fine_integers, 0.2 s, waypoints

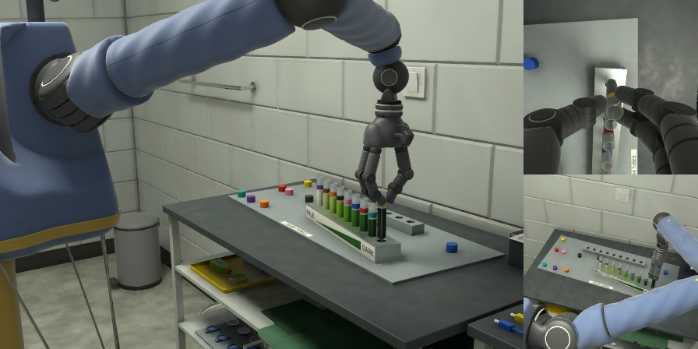R 658 -517 159, -5 1 -100, -97 22 5, 7, tips 0 -15 176, 15 14 178, -15 15 178. Camera -297 -1522 523, 52 83 -22, 84 -54 -3
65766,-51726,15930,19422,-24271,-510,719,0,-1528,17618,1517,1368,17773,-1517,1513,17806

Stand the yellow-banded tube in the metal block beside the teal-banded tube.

65871,-51598,15458,19435,-24282,-525,0,0,-793,17297,1517,770,17537,-1517,828,17580
